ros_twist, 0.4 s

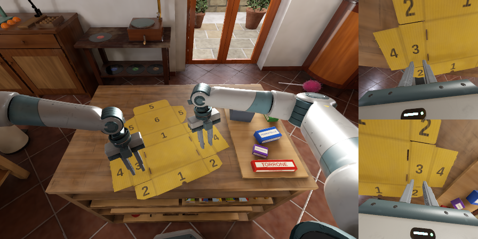R 518 -196 46, -21 -14 -97, 24 -97 9, 30. L 440 114 47, -22 -14 -97, 24 -97 8, 30. Base. Head -9 49. Camera 134 -11 687, 65 -10 -75, -15 -99 0

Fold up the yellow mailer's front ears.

right_twist: {linear: {x: -0.003, y: 0.001, z: 0.002}, angular: {x: 0.00, y: 0.00, z: 0.00}}
right_gripper: {position: 0.030}
left_twist: {linear: {x: -0.003, y: 0.000, z: 0.001}, angular: {x: 0.00, y: 0.00, z: 0.00}}
left_gripper: {position: 0.030}
cmd_vel: {linear: {x: 0.000, y: 0.000}, angular: {z: 0.000}}
head: {pan: 0.00, tilt: 0.00}
